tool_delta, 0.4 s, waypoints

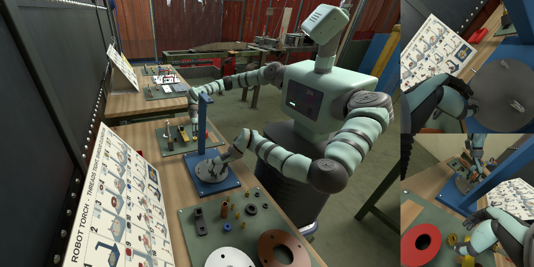R -21 558 872, 0 100 0, -1 0 -100, 37, tips 13 14 104, 20 64 105, 5 64 105. L 82 575 570, -8 100 -5, 96 9 26, 20, tips 13 -23 104, 20 -55 105, 6 -56 105. Base. Camera 624, 1 55 84, 100 -1 0

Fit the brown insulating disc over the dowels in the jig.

R500500500500500500499t500501500i500500500m500500500 L499497472500500500501t500501500i500500500m500500500 B500500500
